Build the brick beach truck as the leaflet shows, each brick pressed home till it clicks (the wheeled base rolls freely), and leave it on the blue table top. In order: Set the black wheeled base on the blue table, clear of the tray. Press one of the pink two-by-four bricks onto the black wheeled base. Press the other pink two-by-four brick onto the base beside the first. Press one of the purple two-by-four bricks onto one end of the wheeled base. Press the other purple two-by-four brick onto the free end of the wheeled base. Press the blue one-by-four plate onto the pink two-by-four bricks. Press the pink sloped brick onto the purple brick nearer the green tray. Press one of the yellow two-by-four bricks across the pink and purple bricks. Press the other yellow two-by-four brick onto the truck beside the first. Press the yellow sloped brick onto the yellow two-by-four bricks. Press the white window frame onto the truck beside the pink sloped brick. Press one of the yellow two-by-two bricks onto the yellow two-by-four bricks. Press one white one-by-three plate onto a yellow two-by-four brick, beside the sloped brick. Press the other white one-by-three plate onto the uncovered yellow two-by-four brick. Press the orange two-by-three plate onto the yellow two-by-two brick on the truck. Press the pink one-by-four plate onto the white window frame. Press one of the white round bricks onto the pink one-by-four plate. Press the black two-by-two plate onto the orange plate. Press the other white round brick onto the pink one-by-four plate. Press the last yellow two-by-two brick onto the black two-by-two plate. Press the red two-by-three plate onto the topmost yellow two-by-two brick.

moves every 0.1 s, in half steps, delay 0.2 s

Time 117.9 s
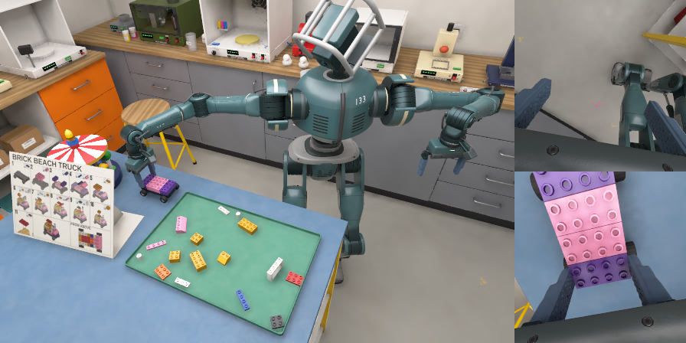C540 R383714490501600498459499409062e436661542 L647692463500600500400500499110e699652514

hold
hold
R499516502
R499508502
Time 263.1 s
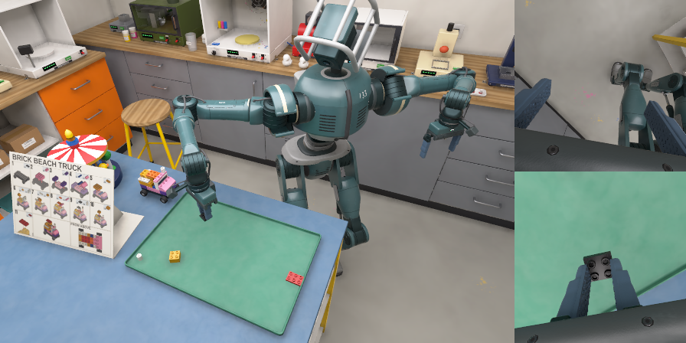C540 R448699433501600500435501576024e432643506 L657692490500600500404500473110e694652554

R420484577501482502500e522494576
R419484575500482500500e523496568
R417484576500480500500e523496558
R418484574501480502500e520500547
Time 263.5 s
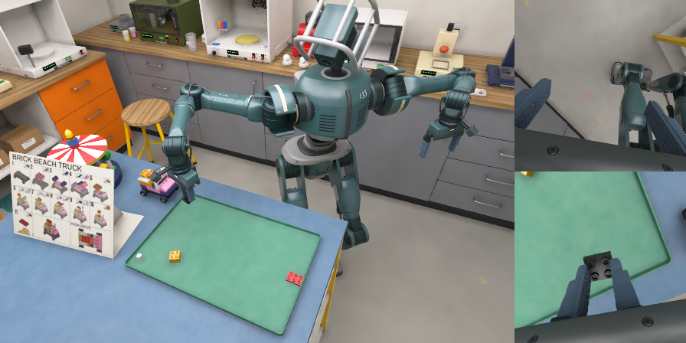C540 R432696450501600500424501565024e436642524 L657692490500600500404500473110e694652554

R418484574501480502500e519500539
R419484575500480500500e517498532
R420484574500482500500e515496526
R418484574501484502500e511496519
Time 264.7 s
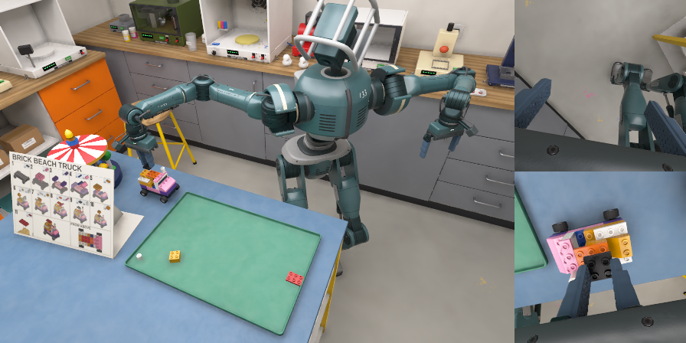C540 R390691488501600499410501543024e443642540 L657692490500600500404500473110e694652554

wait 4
R503518498497498500500
R506534498
R503528500
R500510500
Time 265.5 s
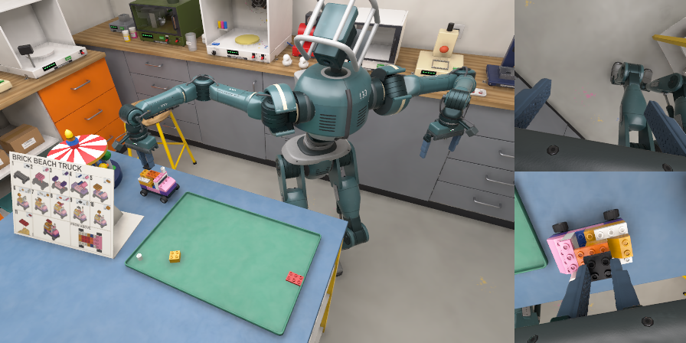C540 R391692487501600499409501542024e443642541 L657692490500600500404500473110e694652554

hold
hold
R500506500
R498514501
R498514501
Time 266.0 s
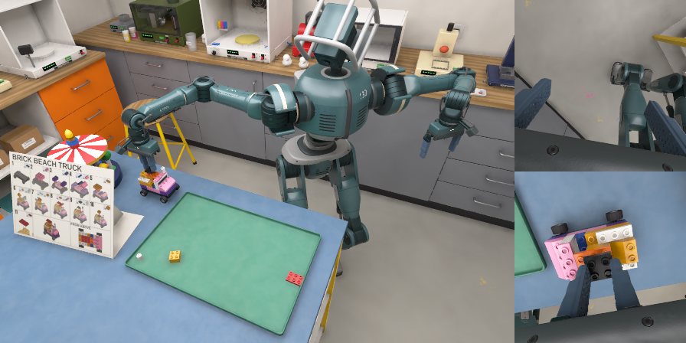C540 R391696487501600498409501542024e443643541 L657692490500600500404500473110e694652554

R500512500
R502508499
R500508500
R500512500
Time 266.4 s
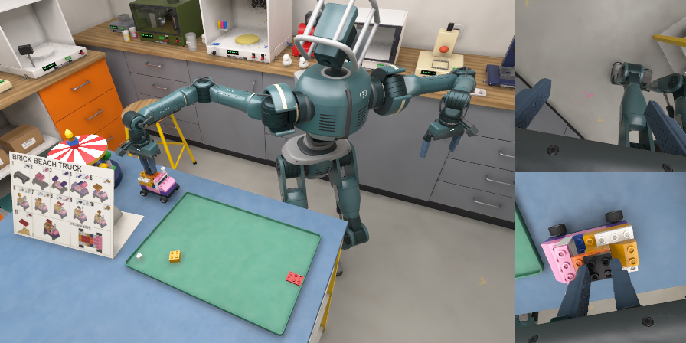C540 R391698487501600498409501542024e443644541 L657692490500600500404500473110e694652554

R500514500
R500516500
R500516500
R500520500
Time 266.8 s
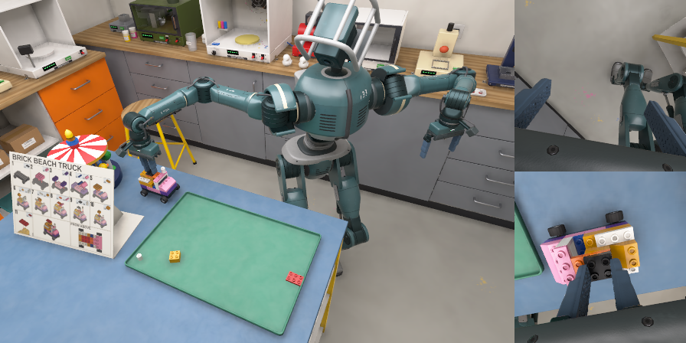C540 R391699487500600498409501542024e443645541 L658692491500600500404500473110e694652554

R498522501
R498522501
hold
hold
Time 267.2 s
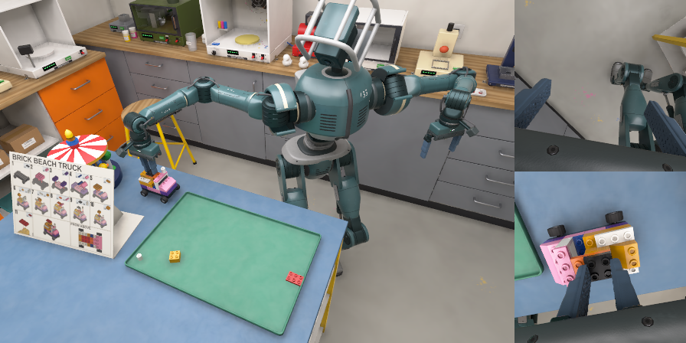C540 R391699487500600498409501542024e443645541 L658692491500600500404500473110e694652554

R498514501
R498508501
R500504500e500508500
R500502500502500499510
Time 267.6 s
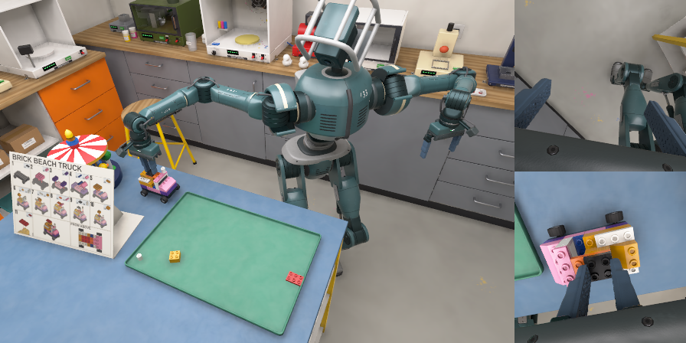C540 R391699487500600498409501542024e443645541 L658692491500600500404500473110e694652554

R500500500
hold
hold
R500498500
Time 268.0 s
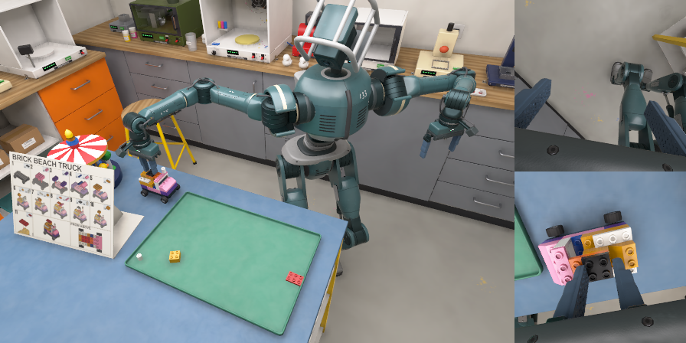C540 R391699487500600499409501542034e443645541 L657692490500600500404500473110e694652554

R502480499
R505462494499500498495
R525460474
R547474450500498500500
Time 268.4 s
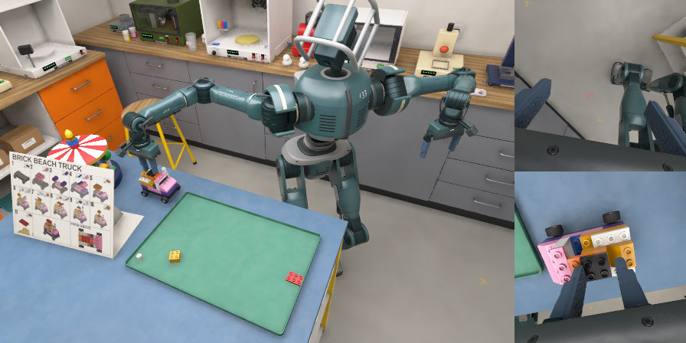C540 R391698487500600499409501542034e443645541 L657692490500600500404500473110e694652554

R568494430e492496486
R573510424500496500500e489506481
R575520420e483508470
R574522415500496500500e480508463
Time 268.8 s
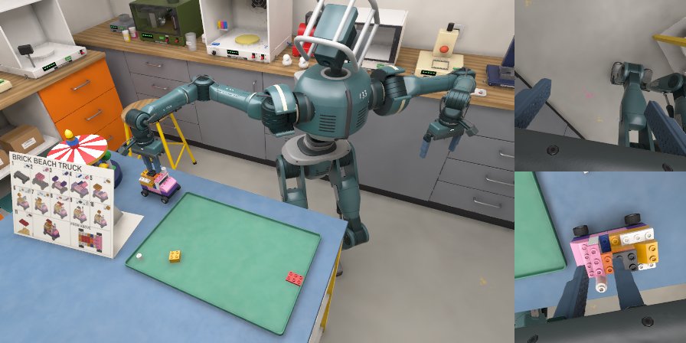C540 R400692478501600499409501541029e442642540 L657692490500600500404500473110e694652554

R565522412
R553522406500498500500
R531526397500496500500
R509526394e472508401
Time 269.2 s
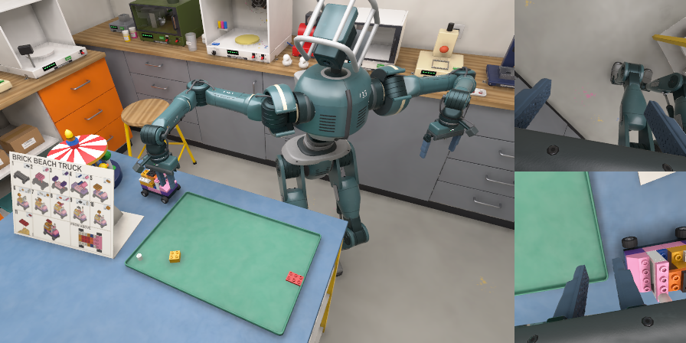C540 R415696461500600499408500539029e438643532 L657692490500600500404500473110e694652554

R484524395500496500500e477514395
R465524399e485512392
R447522405500496500500e493508393
R437520412e500512393
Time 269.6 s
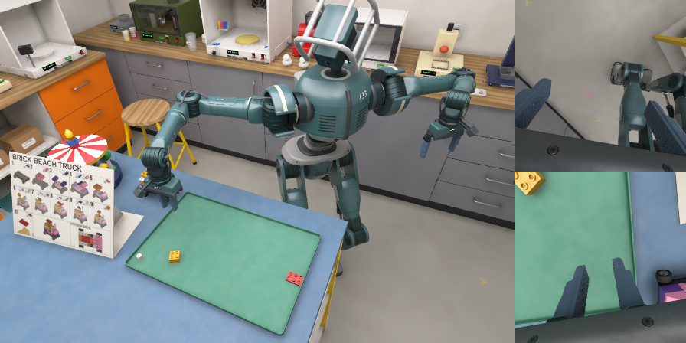C540 R417701439500600500407500537029e432644512 L657692490500600500404500473110e694652554

R431518414500498503500
R433520420500498503500
R442528431
R450534443500498503500
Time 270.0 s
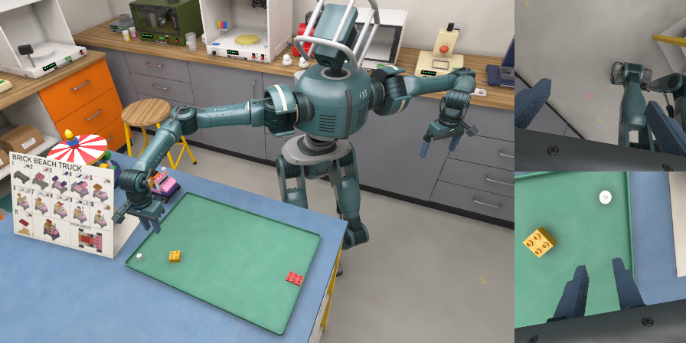C540 R406706419501600500406501535029e433647488 L657692490500600500404500473110e694652554

R467526462
R485512486
hold
R497500502
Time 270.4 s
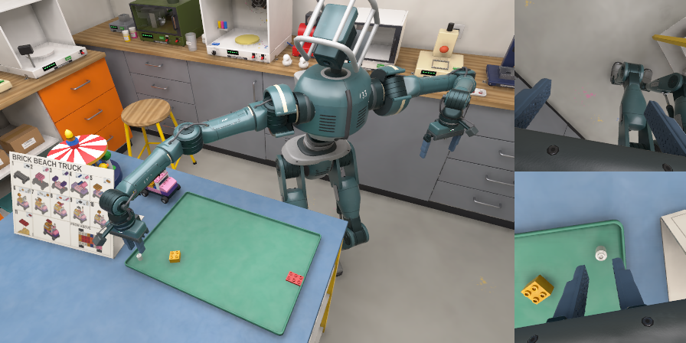C540 R396712406500600500406500534029e439650467 L657692490500600500404500473110e694652554

hold
R499500498500500500497
R500502500500506500497
R500508500499514498500
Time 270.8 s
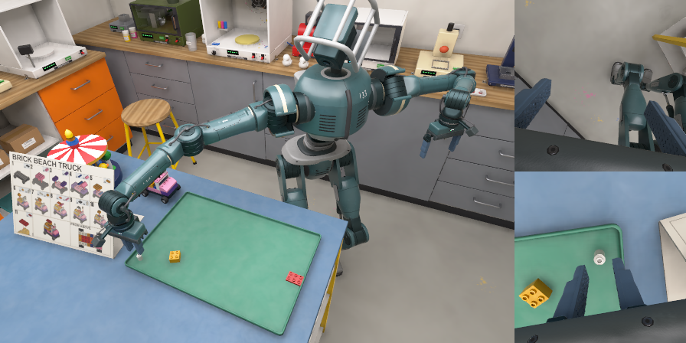C540 R395712406500600500406500534029e440650466 L657692490500600500404500473110e694652554

R501514502499520498500
R501516502500524497500
R503524500500518497500
R502534499500508500500
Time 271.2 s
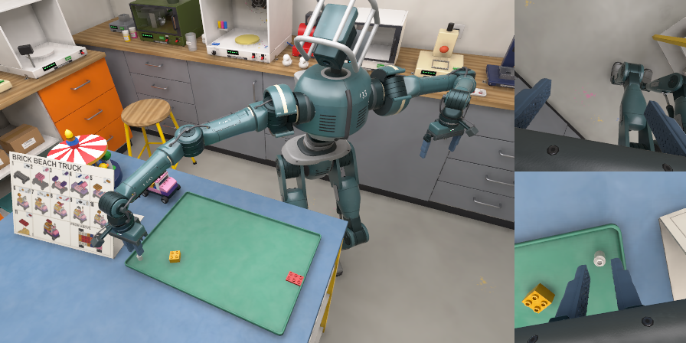C540 R395713406501600500409501542026e440650466 L657692490500600500404500473110e694652554

R500532500
R502520499
R502508499
hold
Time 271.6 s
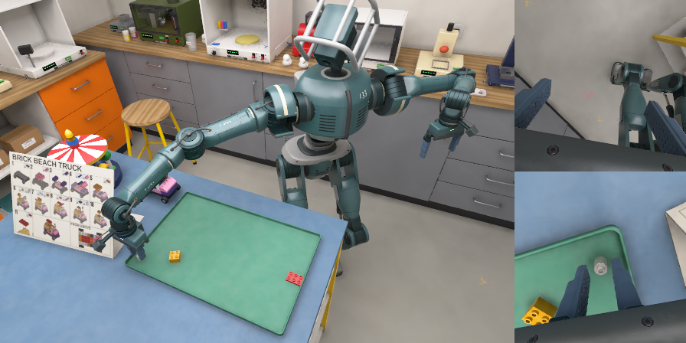C540 R396719406501600500413501550026e441652465 L657692490500600500404500473110e694652554

hold
R500500500500500500474
hold
hold
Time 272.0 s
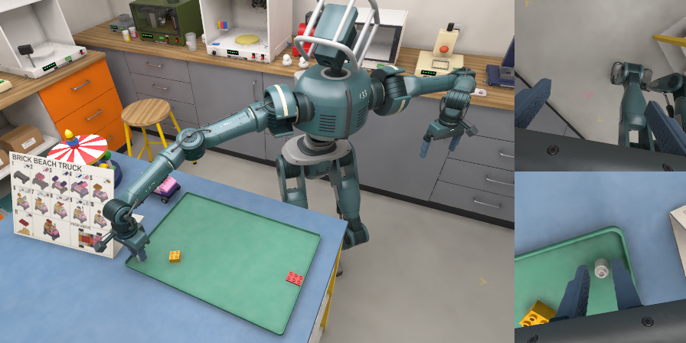C540 R396720406501600500413501549026e441653464 L657692490500600500404500473110e694652554

hold
hold
hold
R516482515
R533464531500504500500
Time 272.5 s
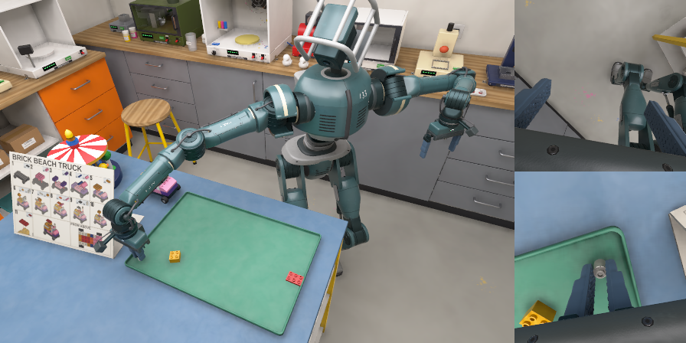C540 R396720406501600500413501549014e441653464 L657692490500600500404500473110e694652554

R548458551499512498500
R564464562499518498500
R571470569499522498500
R574470572500526497500
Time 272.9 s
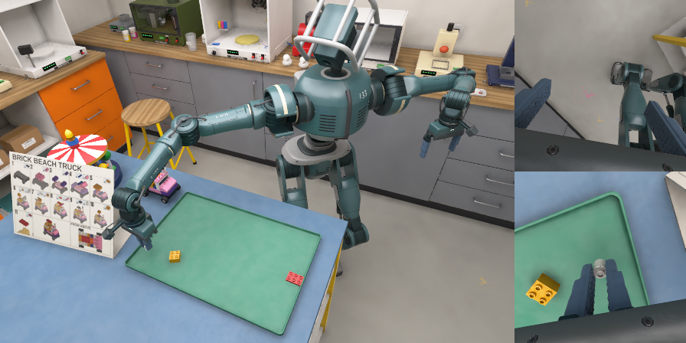C540 R404714414501600500416501554014e435648478 L657692490500600500404500473110e694652554

R568470579500528497500
R563466585500528497500
R542464593500528497500
R519462600502528499500
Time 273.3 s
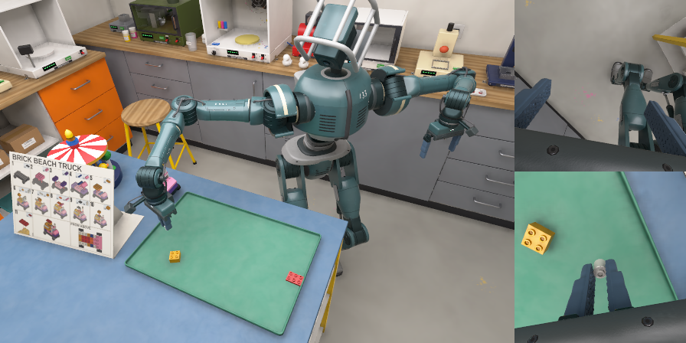C540 R420706432501600499429501570014e432641506 L657692490500600500404500473110e694652554

R492464600502528499500e522484593
R467464594502528499500
R446466588500528497500
R433468584502526499500e521496552
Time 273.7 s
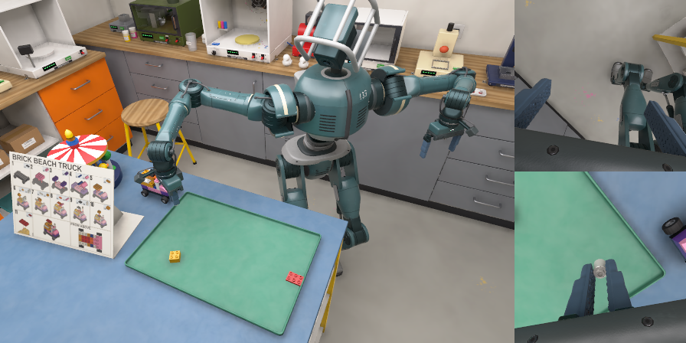C540 R420699450501600499442501582014e435637521 L657692490500600500404500473110e694652554

R428470581503526500500e519508546
R427474576501526502500
R436488568500518500500
R446502558500510500500
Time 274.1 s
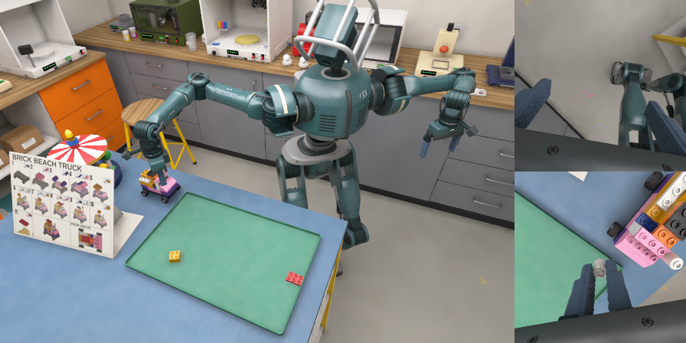C540 R407693468502600499460501591014e440637533 L657692491500600500404500473110e694652554

R468508534
R487504512
R498500501
hold
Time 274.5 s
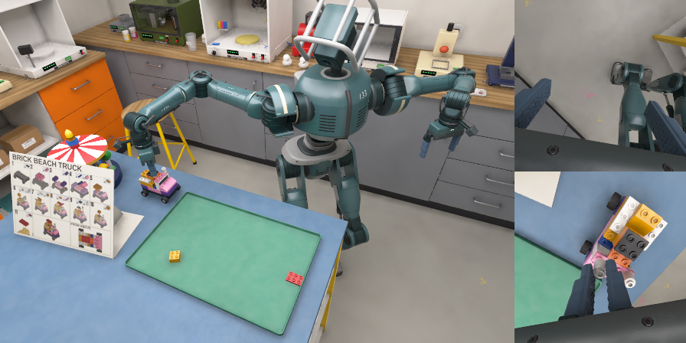C540 R397693478502600499466502594014e442636537 L657692491500600500404500473110e694652554

R502500499
R505506496501500502500
R509514496
R508512497
hold
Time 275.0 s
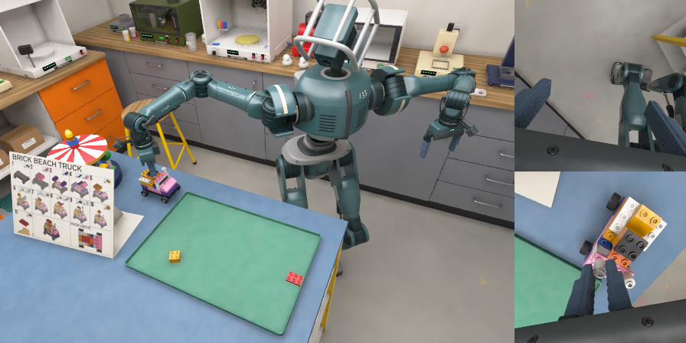C540 R398693477501600499466501594014e442636537 L657692490500600500404500473110e694652554

hold
R500508500
R500514500
R499514498e501514504
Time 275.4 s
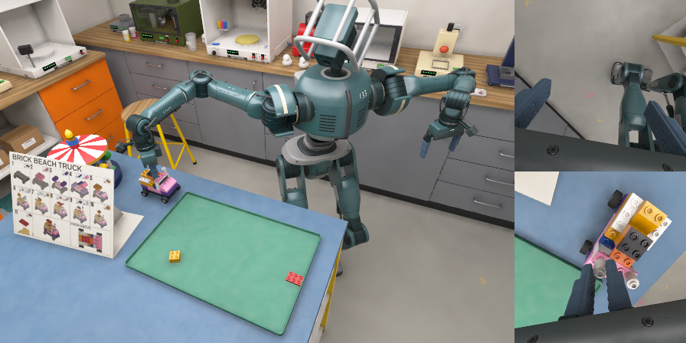C540 R399695477501600499466501594014e442636538 L657692490500600500404500473110e694652554

R499512498e501514504
R500512500e499504498
R500516500500498500500e500502500
R500520500
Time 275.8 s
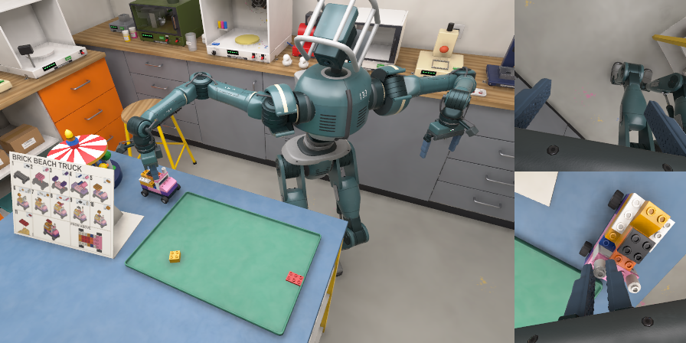C540 R399697477500600499466501594014e442638538 L658692491500600500404500473110e694652554

R500524500
R499528498
R499532498
hold
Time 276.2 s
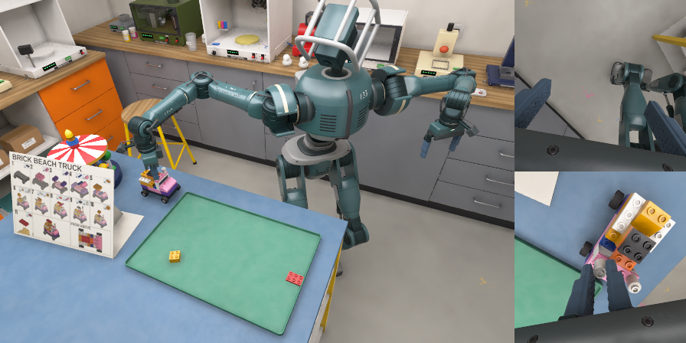C540 R399697477500600499465501594014e442638538 L658692491500600500404500473110e694652554

hold
hold
hold
R498512501
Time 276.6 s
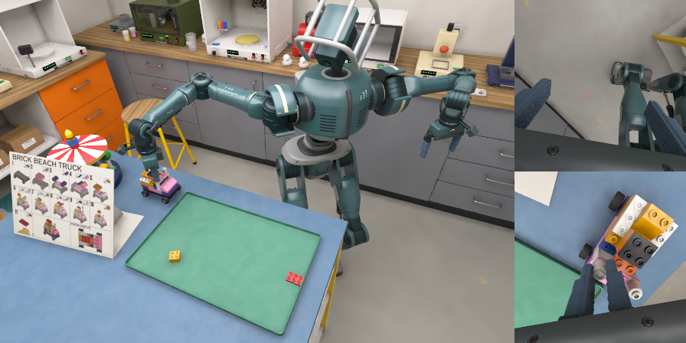C540 R399699477500600499465501594014e442639538 L658692491500600500404500473110e694652554

R498506501
R498504501
R500502500500500500510
hold
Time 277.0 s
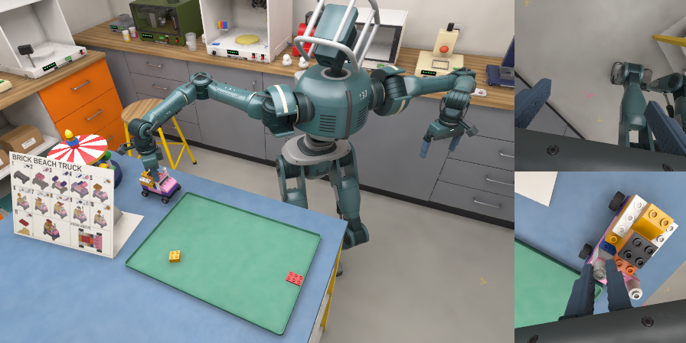C540 R399699477500600499465501594014e442638538 L657692491500600500404500473110e694652554

hold
hold
R500496500
R500478500
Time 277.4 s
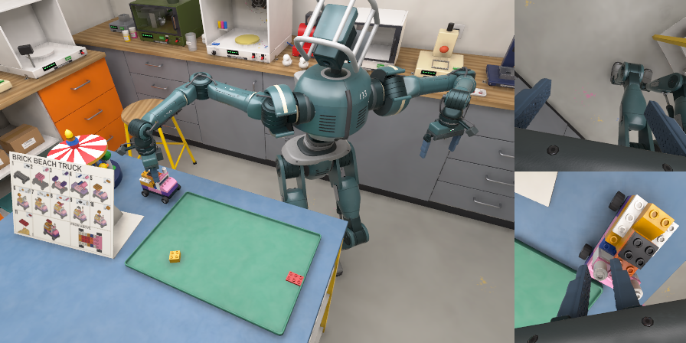C540 R399699477500600499465501594024e442638538 L657692490500600500404500473110e694652554

R505458496500500500521
R524450482500502500500
R545456464502506499500e498490494
R565484447500508500500e493498488
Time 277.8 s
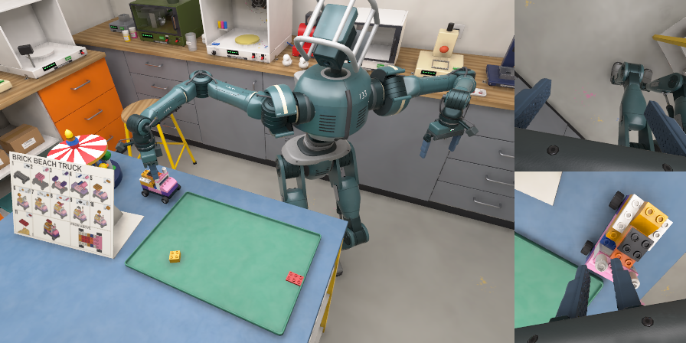C540 R399693476500600499465501594030e442637538 L657692490500600500404500473110e694652554

R577510433499510498500
R584526428499510498500
R580528426500512500500
R571532418500512500500e474508442
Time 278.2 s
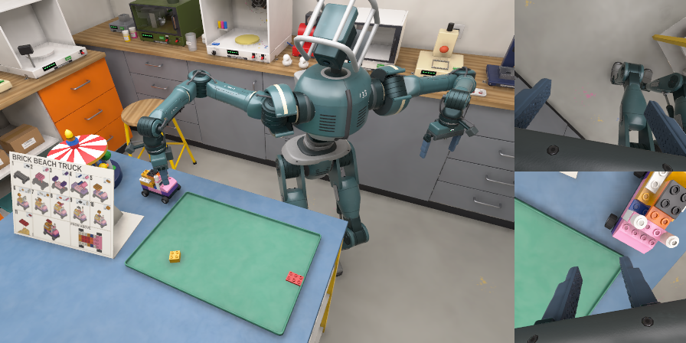C540 R414691465500600499471501596045e441635535 L657692491500600500404500473110e694652554

R558534410500512500500e471512424
R540534403500510500500e472518411
R524532398500512500500
R507530392499512498500
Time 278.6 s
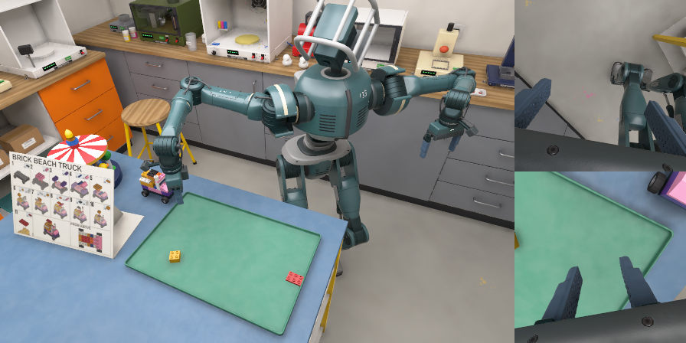C540 R427698447500600500479500598045e436636523 L657692490500600500404500473110e694652554

R495532392500512500500
R486530394500510500500
R483532396500510500500
R482538409498508501500
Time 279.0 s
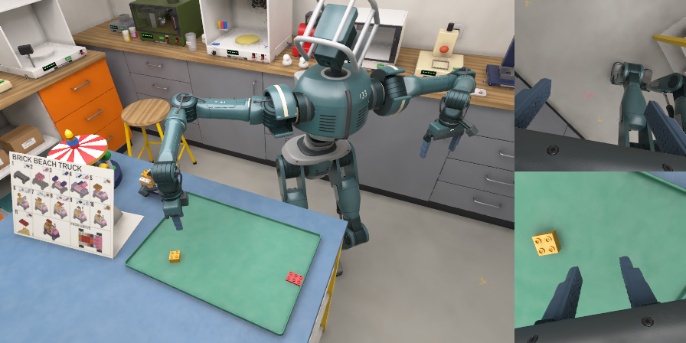C540 R429704424500600500488500599045e432640501 L657692490500600500404500473110e694652554

R485542426
R489530458
R494510485
hold
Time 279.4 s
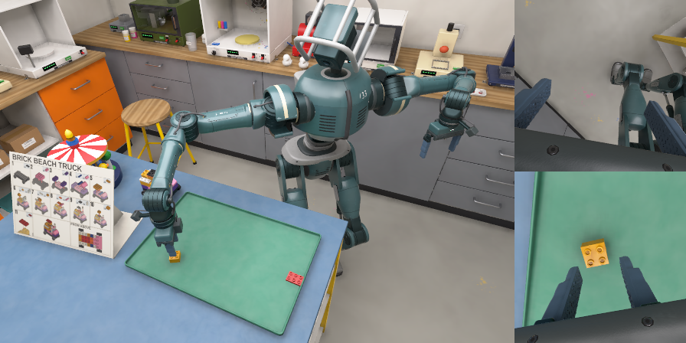C540 R426712407501600500492500600045e434646481 L657692490500600500404500473110e694652554

hold
R498516501
R500532503500502500500
R500540503
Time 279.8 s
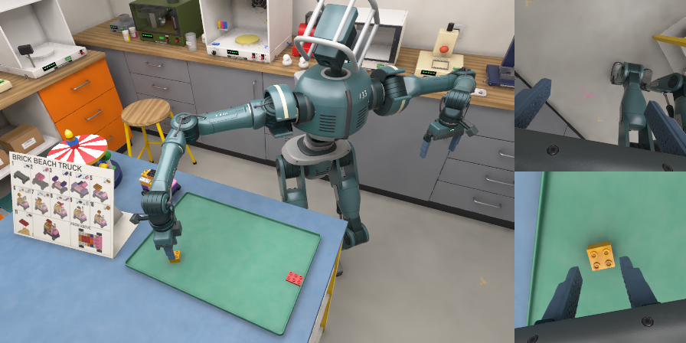C540 R425712406500600500492500600045e435647479 L657692490500600500404500473110e694652554

R500536503
R498526501
R498514501
R500506500
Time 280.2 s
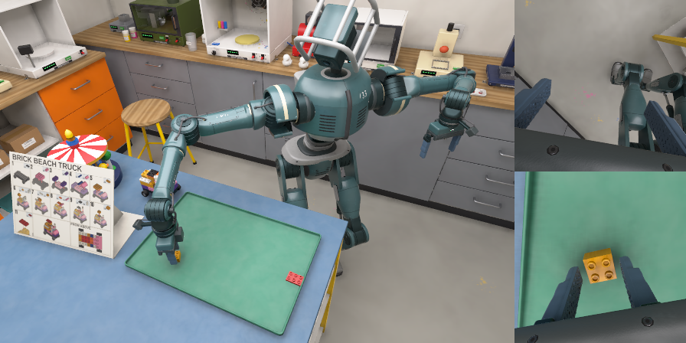C540 R425720406500600500493500600045e435648478 L657692490500600500404500473110e694652554

hold
hold
R500500500499500498474
hold
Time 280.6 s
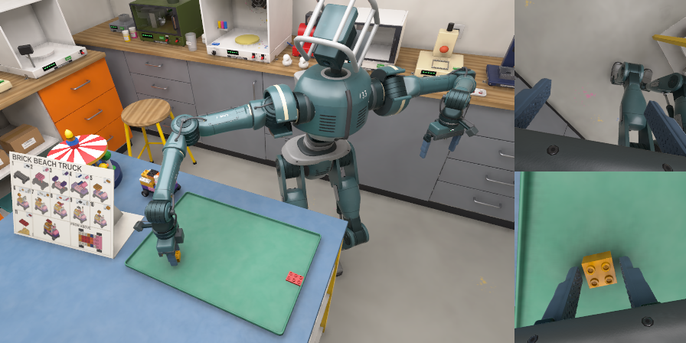C540 R425721406500600500493500600045e435648478 L657692490500600500404500473110e694652554

R500500500500500500500
hold
hold
R500500500
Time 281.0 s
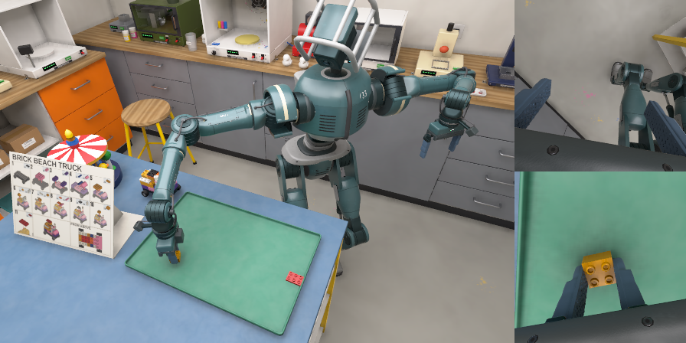C540 R425721406501600500493500600030e435648478 L657692490500600500404500473110e694652554

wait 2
R501478522500498500500
R503460545500496500500
R505452571500486500500
R508458588500474500500e487472590
R509462596500466497500
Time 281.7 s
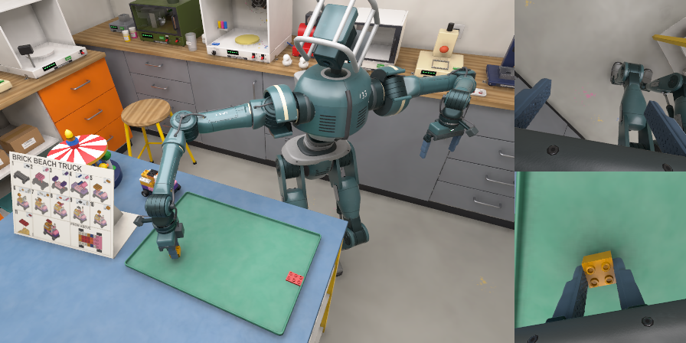C540 R425717411500600499492501600030e434645483 L657692490500600500404500473110e694652554

R509464600500464497500
R504464599502464499500
R498464598500464500500
R487464597500462500500e521480596
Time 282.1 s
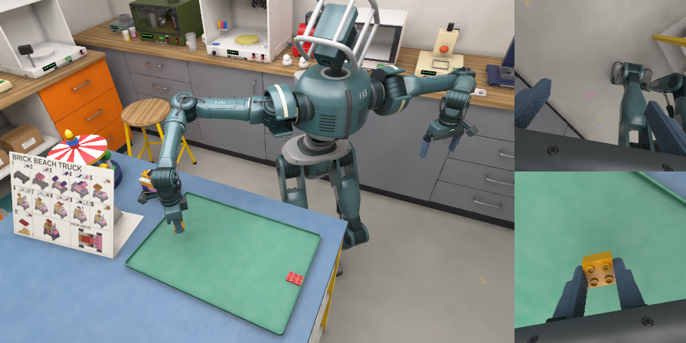C540 R427709430501600499470501595030e432639504 L657692490500600500404500473110e694652554

R476462595502462499500e525488591
R465462591502464499500e528492581
R454462586500464500500
R444462582500462500500
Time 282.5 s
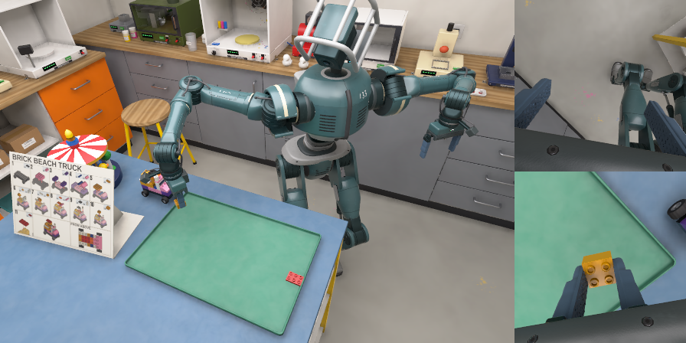C540 R425701451501600499445501584030e436634524 L657692491500600500404500473110e694652554

R436462578501462502500
R430466570501462502500e518504534
R424466566500462500500
R422470566500466500500
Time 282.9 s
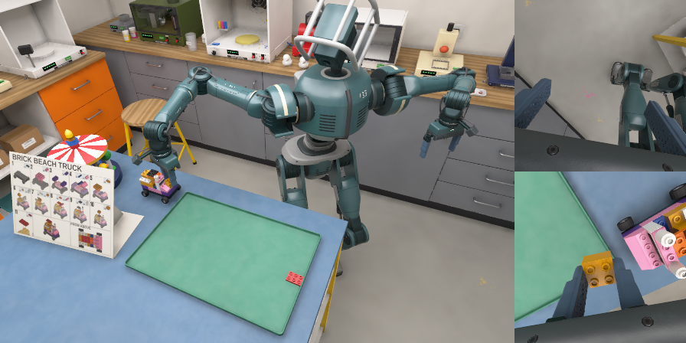C540 R412692470501600499423501564030e443632539 L657692490500600500404500473110e694652554

R423478564501470502500
R438502554501480502500
R457526537501490502500
R479526518
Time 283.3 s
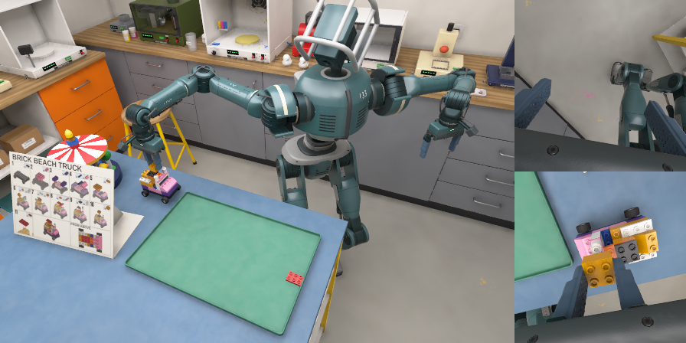C540 R398687482501600498411502546030e444633541 L657692490500600500404500473110e694652554

hold
hold
hold
R502512499
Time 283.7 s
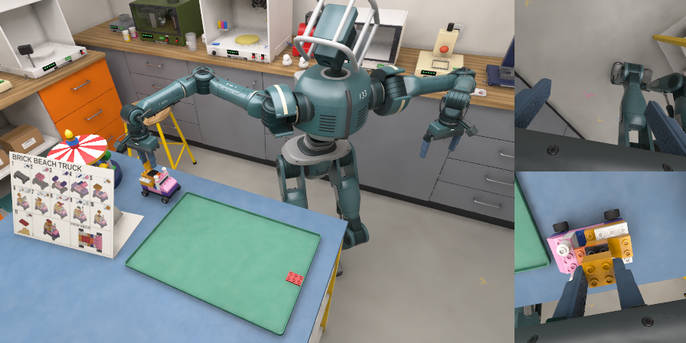C540 R392691487501600499409501542030e444634541 L657692490500600500404500473110e694652554

R502522499e500514503
R502518499
hold
R502500499
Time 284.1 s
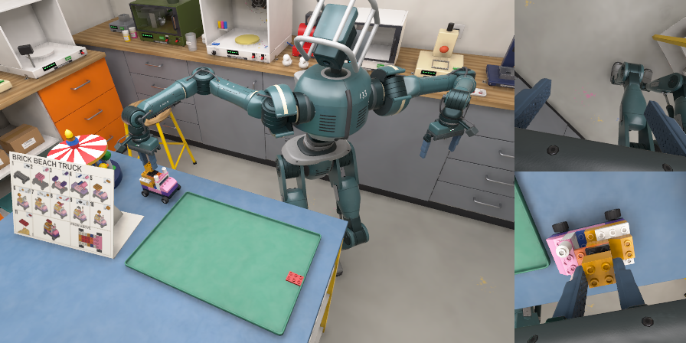C540 R392694487500600499409501542030e444636541 L657692490500600500404500473110e694652554

hold
hold
R500506500499500498500
R500512500
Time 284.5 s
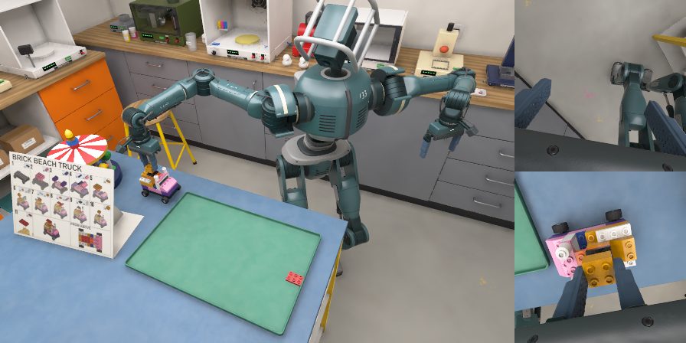C540 R392694487500600499409501542030e444636541 L657692490500600500404500473110e694652554

R498514501
R498512501
R500510500
R500510500
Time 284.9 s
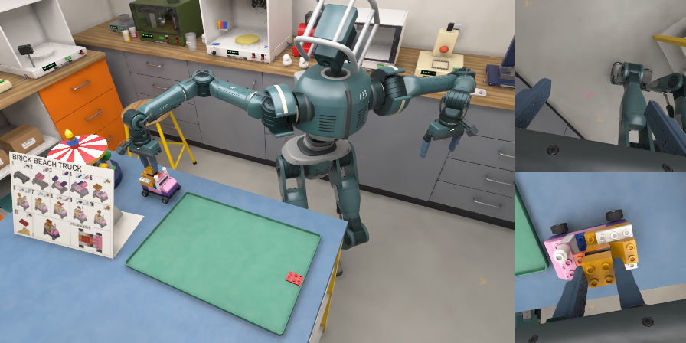C540 R392697487501600498409502542030e444637541 L657692490500600500404500473110e694652554

R500512500
R500516500
R500518500
R500518500
